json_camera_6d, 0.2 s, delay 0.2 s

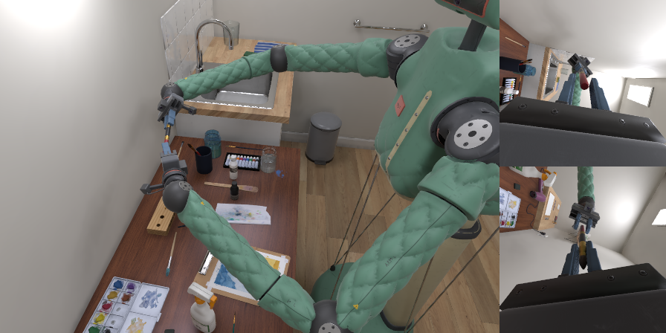R -279 -144 1177, 11 67 -73, 60 -63 -49, 14. L -264 -50 1076, -34 -64 69, 3 -74 -67, 27. Base. Camera 1130, 2 -75 -66
{"right": {"position": [-0.279, -0.144, 1.177], "rotation": [0.790, 0.386, 0.477, 0.603, -0.633, -0.486], "gripper": 0.014}, "left": {"position": [-0.264, -0.050, 1.076], "rotation": [-0.942, 0.207, -0.265, 0.025, -0.742, -0.669], "gripper": 0.027}, "base": [0.000, 0.000, 0.000]}

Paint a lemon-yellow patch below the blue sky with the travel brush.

{"right": {"position": [-0.279, -0.144, 1.177], "rotation": [0.790, 0.386, 0.476, 0.603, -0.634, -0.485], "gripper": 0.000}, "left": {"position": [-0.264, -0.049, 1.075], "rotation": [-0.840, 0.346, -0.417, 0.027, -0.743, -0.669], "gripper": 0.027}, "base": [0.000, 0.000, 0.000]}
